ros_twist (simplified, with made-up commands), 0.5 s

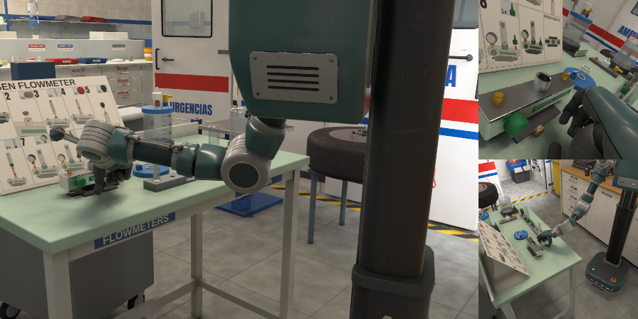R 604 -300 21, 29 -19 -94, 14 -96 23, 14, tips 17 26 106, 17 68 107, 7 43 74, -10 40 66, -22 39 59. Base. Camera -106 652 395, 34 -91 -25, -94 -35 2

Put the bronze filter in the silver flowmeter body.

twist: {linear: {x: 0.010, y: 0.007, z: 0.001}, angular: {x: 0.25, y: -0.27, z: -0.59}}
gripper: {position: 0.015}
thumb: {thumb_x: 0.000, thumb_y: 0.000, thumb_z: 0.000}
index: {index_x: 0.000, index_y: 0.000, index_z: 0.000}
middle: {middle_x: 0.000, middle_y: 0.000, middle_z: 0.000}
ring: {ring_x: 0.000, ring_y: 0.000, ring_z: 0.000}
little: {little_x: 0.000, little_y: 0.000, little_z: 0.000}
cmd_vel: {linear: {x: 0.000, y: 0.000}, angular: {z: 0.000}}
